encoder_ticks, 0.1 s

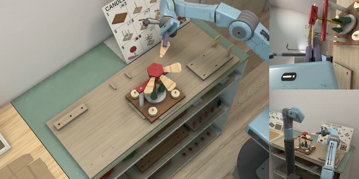R joints -13 56 10 49 19 134 84, 593 344 227, -62 77 -14, 45 21 -87, 2. Torso joints 451. Base. Camera -96 1037 1400, 43 -33 -84, -66 -75 -5
1899,2689,2157,2600,2269,3574,3006,2,451,0,0,2048

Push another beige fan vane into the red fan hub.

1894,2686,2155,2605,2276,3567,3009,0,451,0,0,2048
